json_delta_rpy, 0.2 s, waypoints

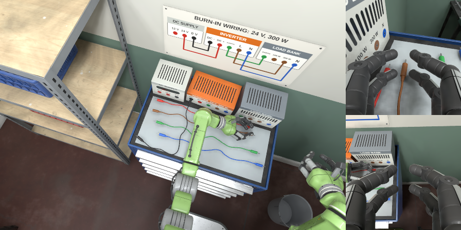R 508 -189 318, 76 0 -65, 0 -100 1, 18, tips 18 -17 146, 18 17 147, -18 17 146, -18 -17 147. L 650 -10 47, 17 -89 -42, -98 -19 0, 17, tips 19 17 147, 18 -17 147, -18 -17 147, -18 17 147. Base. Camera 212 237 1141, 35 10 -93, 30 -95 1

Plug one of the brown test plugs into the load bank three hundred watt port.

{"right": {"position": {"x": 0.2, "y": -2.1, "z": -0.4}, "rotation": {"roll": 0.1, "pitch": 0.0, "yaw": 0.0}, "thumb": {"thumb_x": 0.0, "thumb_y": 0.1, "thumb_z": 0.0}, "index": {"index_x": 0.0, "index_y": 0.4, "index_z": -0.2}, "middle": {"middle_x": 0.0, "middle_y": 0.7, "middle_z": 0.1}, "ring": {"ring_x": 0.0, "ring_y": -0.6, "ring_z": 0.1}}, "left": {"position": {"x": -4.4, "y": -9.5, "z": -19.1}, "rotation": {"roll": 0.1, "pitch": -0.1, "yaw": 0.4}, "thumb": {"thumb_x": 0.0, "thumb_y": 0.9, "thumb_z": 0.1}, "index": {"index_x": 0.0, "index_y": 0.7, "index_z": -0.1}, "middle": {"middle_x": 0.0, "middle_y": -0.6, "middle_z": -0.1}, "ring": {"ring_x": 0.0, "ring_y": 0.4, "ring_z": -0.1}}, "base": {"forward": 0.0, "left": -0.5, "turn_left": 0.0}}
